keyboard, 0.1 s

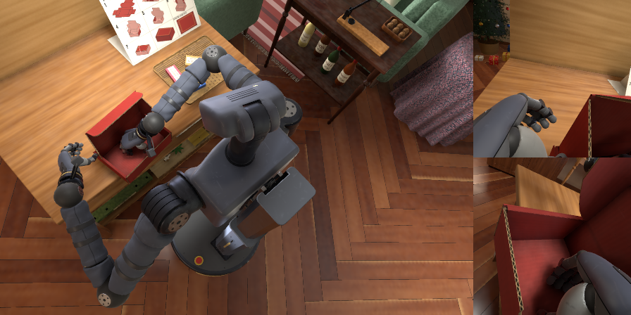R -225 1118 458, 9 100 1, -98 9 -15, 38, tips 15 19 125, 21 71 125, 4 73 125, -12 75 122, -28 77 109. L -364 990 395, 35 67 65, 88 0 -47, 46, tips 14 -18 124, 21 -80 126, 4 -79 125, -12 -80 122, -28 -81 109. Base. Camera 1917, 15 91 38, 99 -16 0

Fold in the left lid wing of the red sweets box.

R> z9 index 0 1 0 L> d6 r1 w12 z6
